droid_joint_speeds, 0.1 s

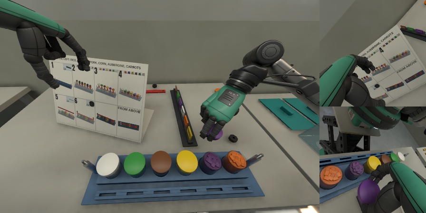R joints 61 60 -37 120 119 -102 -67, 342 -179 126, 2 1 -100, -62 79 -1, 51, tips 14 10 124, 24 76 125, 6 76 125, -10 43 56, -22 41 51. L joints 85 59 -30 127 84 -107 42, 408 201 289, 0 1 -100, -96 27 0, 70, tips 14 -4 124, 23 -89 125, 6 -89 125, -10 -40 66, -21 -39 60. Torso joints 209. Base. Head -2 34. Camera 161 -4 411, 72 -3 -70, -4 -100 1

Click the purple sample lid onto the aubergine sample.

[-0.05, -0.18, -0.12, 0.43, 0.15, -0.29, -0.22, 0.62, 0.000, 0.000, 0.000, 0.000, 0.000, 0.000, 0.000, 0.000, 0.000, 0.000, 0.000, 0.000, 0.000, 0.000, 0.000, 0.00, 0.00, -0.01, -0.01, -0.01, 0.00, -0.01, 0.27, 0.000, 0.000, 0.000, 0.000, 0.000, 0.000, 0.000, 0.000, 0.000, 0.000, 0.000, 0.000, 0.000, 0.000, 0.000, 0.000, 0.000, 0.000, 0.00, 0.00, 0.00]
